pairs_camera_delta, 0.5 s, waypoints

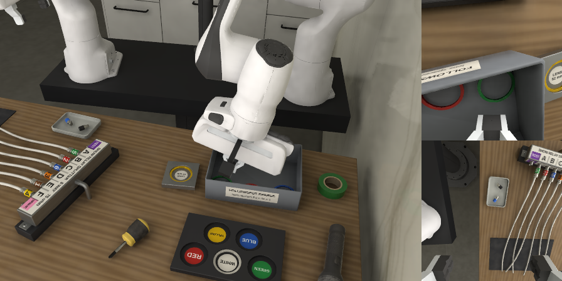R -396 -289 845, 14 78 61, -21 63 -75, 80. L 46 55 837, -23 75 62, -91 -39 13, 0. Camera 1423, 1 -76 -65

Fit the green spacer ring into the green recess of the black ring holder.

R: position x=+0 y=+0 z=+0 rotation rx=+0.1 ry=+0.0 rz=+0.0 | L: position x=-14 y=+31 z=+13 rotation rx=+3.2 ry=-0.1 rz=+1.1
